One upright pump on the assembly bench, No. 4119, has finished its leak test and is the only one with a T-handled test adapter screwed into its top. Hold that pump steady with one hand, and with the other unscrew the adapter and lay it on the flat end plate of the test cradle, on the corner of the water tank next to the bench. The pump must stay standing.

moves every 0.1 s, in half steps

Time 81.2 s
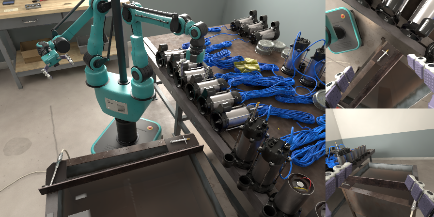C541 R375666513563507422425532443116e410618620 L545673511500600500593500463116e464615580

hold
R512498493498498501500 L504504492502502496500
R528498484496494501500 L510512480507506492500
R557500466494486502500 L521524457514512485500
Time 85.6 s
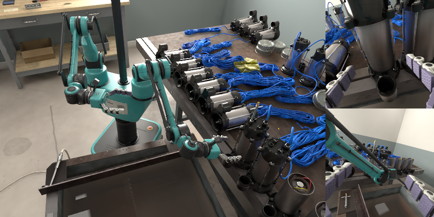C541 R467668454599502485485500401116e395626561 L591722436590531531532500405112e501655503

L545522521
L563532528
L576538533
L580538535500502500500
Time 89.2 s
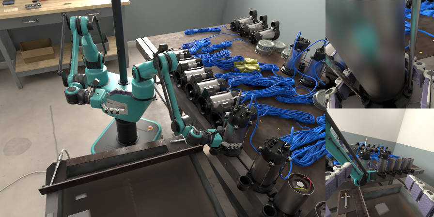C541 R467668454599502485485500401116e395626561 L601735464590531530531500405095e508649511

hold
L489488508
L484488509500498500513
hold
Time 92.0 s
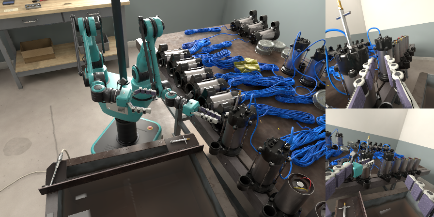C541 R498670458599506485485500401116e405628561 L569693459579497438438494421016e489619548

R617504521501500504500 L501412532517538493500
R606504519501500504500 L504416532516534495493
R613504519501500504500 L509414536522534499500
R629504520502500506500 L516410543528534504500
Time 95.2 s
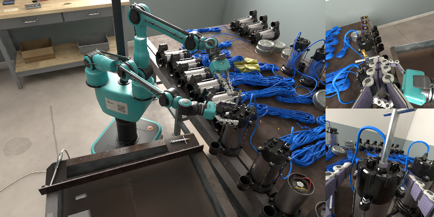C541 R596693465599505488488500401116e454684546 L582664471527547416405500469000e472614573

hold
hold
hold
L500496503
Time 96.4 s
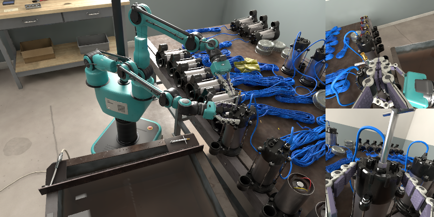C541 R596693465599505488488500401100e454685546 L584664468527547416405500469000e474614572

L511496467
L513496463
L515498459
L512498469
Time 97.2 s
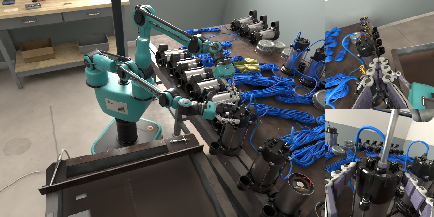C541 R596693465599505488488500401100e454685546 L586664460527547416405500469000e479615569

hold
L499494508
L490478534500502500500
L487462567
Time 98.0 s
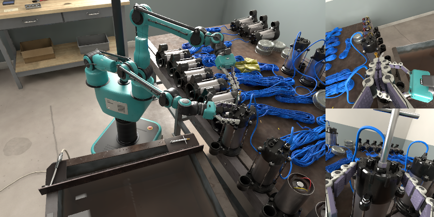C541 R596693465599505488488500401100e454685546 L590658475526547416404500471000e476614571

L591522523500504500500
L556536496
L493532483
L434520481
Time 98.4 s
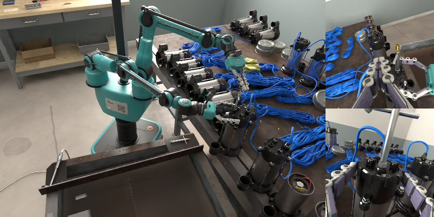C541 R596693465599505488488500401100e454684546 L601663476524547415404500473000e487615567

L396506477
L391500466
R499496506 L421496439
L462494421
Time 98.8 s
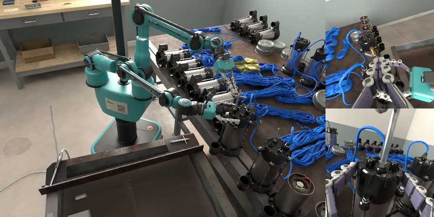C541 R596693465599505488488500401100e454685546 L586664471525547415404500472000e476614571

L494488425
L507480445
L500470500499502498500
L496462555499502498500
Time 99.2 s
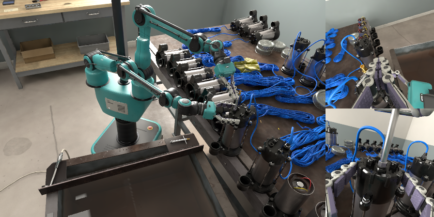C541 R596693465599505488488500401100e454684546 L585662461524547415404500473000e479615569

L514464594499504498500
L547474605
L585488582
L606504554498504501500
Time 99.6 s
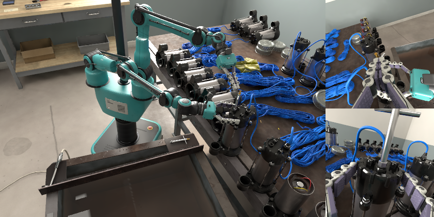C541 R596693465599505487487500401100e454684546 L590658475523547415403501474000e478614570

L591522520
L556536496500504500500
L492532486
L434520484
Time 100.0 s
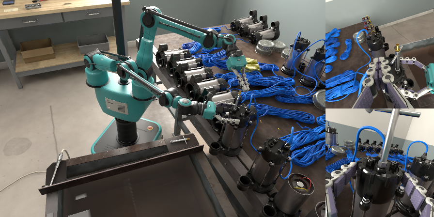C541 R596693465599505487487500401100e454683546 L602662476521547414403500476000e488616567

L396506480
L388498468
L417496441
L459494424
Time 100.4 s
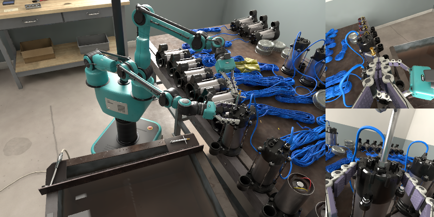C541 R596693465599505488488500401100e454685546 L586664471522547414403501476000e477614570

L493488426
L505482446
L501472502
L497462554498502501500
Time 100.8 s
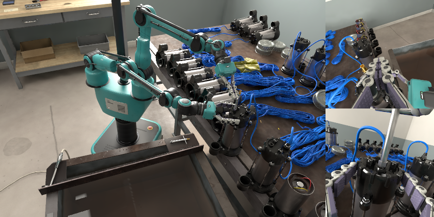C541 R596693465599505488488500401100e454684546 L585662462521547414403500476000e480615569

L519464593
L549472601500504500500
L587488578
L607504551500504500500
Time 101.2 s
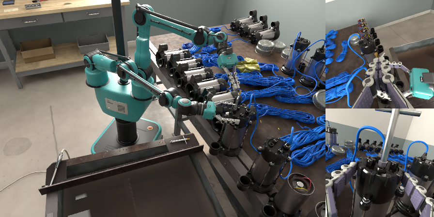C541 R595693465599505488488500401100e454684546 L591658475520547414403500478000e480615570

L592524517
L558536495
L492532486500502500500
R501496504 L435520486
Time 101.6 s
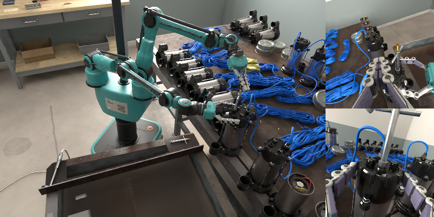C541 R595693465599505488488500401100e454683546 L602662476518547414402500479000e490616566

L395506482
L386500472
L413498439
R502496506 L454494424
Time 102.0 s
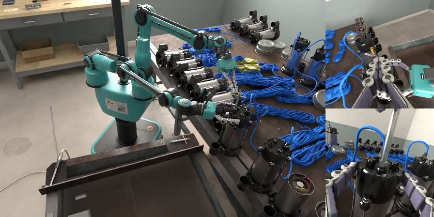C541 R595693465599505488488500401100e454685546 L586664471518547414402500479000e479615570

L488488427
L503482440
L506484464
hold
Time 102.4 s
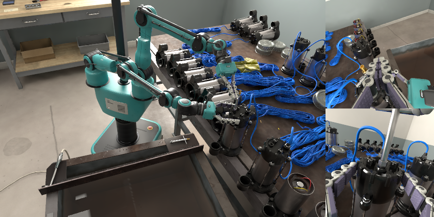C541 R595693465599505488488500401100e454684546 L585662461518547414402500479000e481615568

hold
hold
hold
L497482540
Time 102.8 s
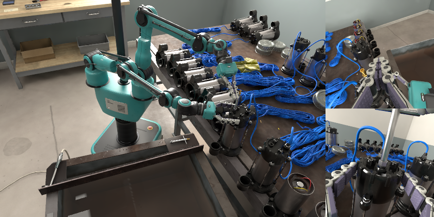C541 R595693465599505488488500401100e454684546 L585662460518547414402500480000e482615567

L497470574499502498500
L520466602
L552474601500504500500
L588490577
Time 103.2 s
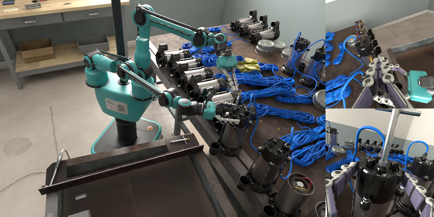C541 R595693465599505488488500401100e454685546 L588658472518547413402500480000e479615570

L609504547500504500500
L592522514
L556534491500504500500
L491532487500502500500
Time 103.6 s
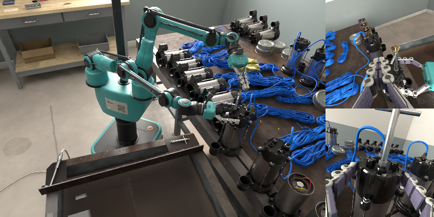C541 R595693465599505488488500401100e454684546 L602661476515547413402500483000e491616566

L435520488
L404506491
L401498486
R502496506 L419494475
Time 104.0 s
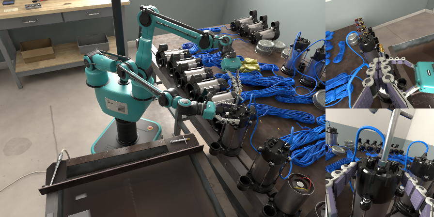C541 R595693465599505488488500401100e454684546 L591663474515547413402500483000e483615568

L444494471
L466494478
L485496489498500501516
L494498509
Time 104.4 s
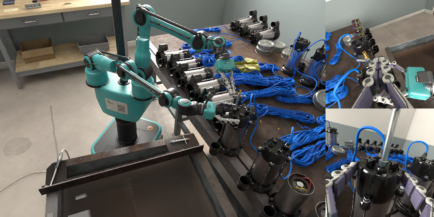C541 R595693465599505488488500401100e454684546 L584663470515547413401500483000e479615570

L505502526497502500527
L514510539494506499500
L525520544492510499505
L536534533483516497500
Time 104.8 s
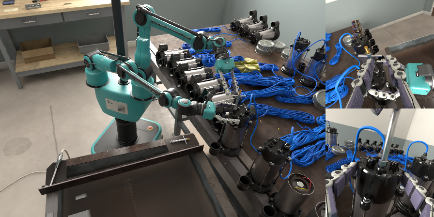C541 R595693465599505488488500401100e454684546 L586665474514545412401500485032e480615569

L543542515479522498500
L538540492480520497500
L530530473486516498500
L515516459492508499500
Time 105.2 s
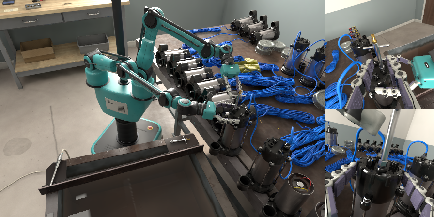C541 R595693465599505488488500401099e454683546 L592671474505536407400500495031e493617566

L507508455
L502502469
L501498484
hold
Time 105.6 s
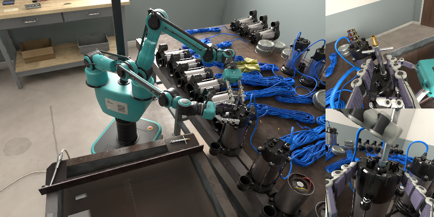C541 R595693465599505488488500401099e454684546 L593673468503534406400500497031e496618564

L500496500500500500469
hold
L500496503
hold
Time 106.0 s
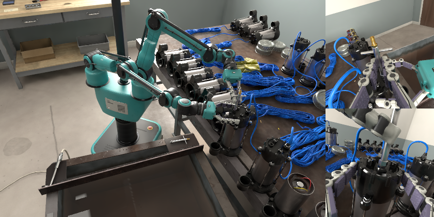C541 R595693465599505488488500401099e454684546 L592673468503534406400500497011e496618563

hold
hold
L502496503500498500500
L501496504500486500500
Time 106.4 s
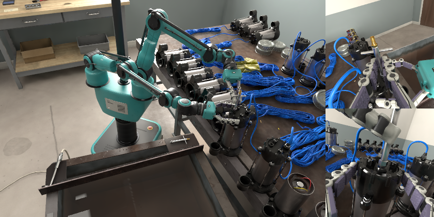C541 R595693465599505488488500401099e454684546 L592673468503534406400500497011e496618563

L500496503500470500500
L498496504500458500500
L498496504500452500500
L498496504500452500500
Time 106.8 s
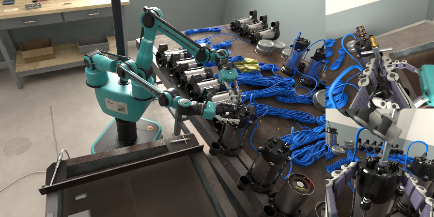C541 R595693465599505488488500401099e454684546 L592673468519534408402500479011e488616566

L500496503500452500500
L500496503500452500500
L500496503500452500500
L500498503500452500500
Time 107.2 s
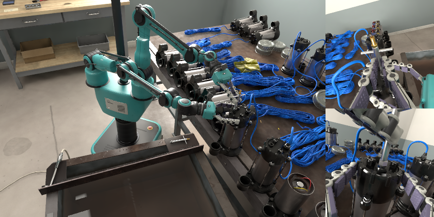C541 R595693465599505488488500401099e454685546 L591673467542535416411500455011e478614570

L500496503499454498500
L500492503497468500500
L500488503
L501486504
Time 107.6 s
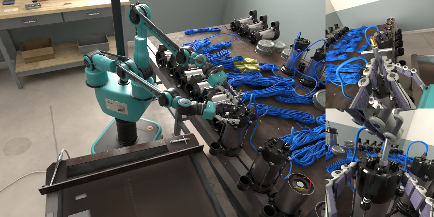C541 R595693465599505488488500401099e454684546 L591672467558535426421500438011e473614572

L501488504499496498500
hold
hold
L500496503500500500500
